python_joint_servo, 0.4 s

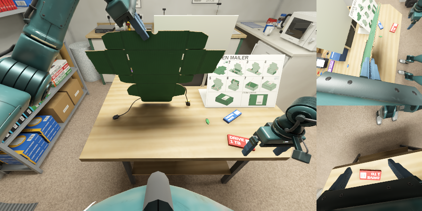R joints 64 83 -79 120 -100 79 -143, 349 -370 113, 0 0 -100, -1 100 0, 105. L joints 87 14 -39 73 74 -103 137, 569 43 440, 27 -49 -83, -95 0 -31, 3. Torso joints 477. Base. Head 0 43. Camera 112 0 561, 73 0 -68, 0 -100 0
right.servo_j([1.121, 1.450, -1.375, 2.096, -1.746, 1.377, -2.499])
right.gripper.move(0.105)
left.servo_j([1.517, 0.240, -0.678, 1.271, 1.299, -1.790, 2.392])
left.gripper.move(0.003)
torso.move(0.477)
base.move(0.000, 0.000, 0.000)
head.move(0.000, 0.749)

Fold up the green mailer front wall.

right.servo_j([1.119, 1.450, -1.370, 2.097, -1.744, 1.380, -2.499])
left.servo_j([1.692, 0.100, -0.702, 0.757, 1.291, -1.779, 2.174])
left.gripper.move(0.000)
